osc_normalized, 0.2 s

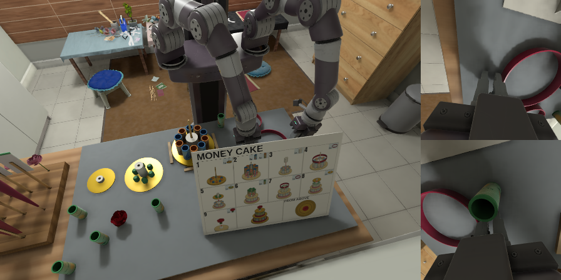R 455 45 30, 0 18 -98, -7 -98 -18, 13. L 468 239 31, -1 -19 -98, -8 -98 19, 13. Base. Camera 885 -193 725, -58 11 -81, 22 97 -3

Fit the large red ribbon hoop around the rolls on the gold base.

[-0.001, 0.028, -0.010, 0.000, 0.000, 0.000, 0.73, -0.005, -0.029, -0.009, 0.000, 0.000, 0.000, 0.72, 0.000, 0.000, 0.000]
